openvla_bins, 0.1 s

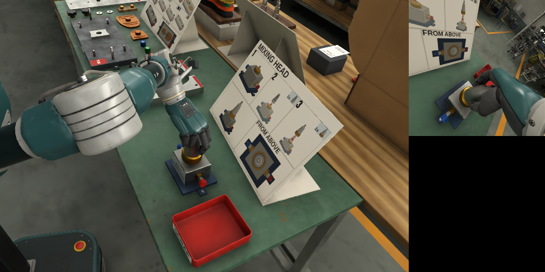R -31 20 834, -7 71 70, 75 50 -43, 34, tips 15 23 124, 24 71 125, 7 73 125, -10 40 59, -21 40 54. Camera 723, 7 -71 -70

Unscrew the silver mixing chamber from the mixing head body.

128 128 128 131 95 97 51 128 126 130 128 129 128 128 129 129 128 128 128 128 128 128
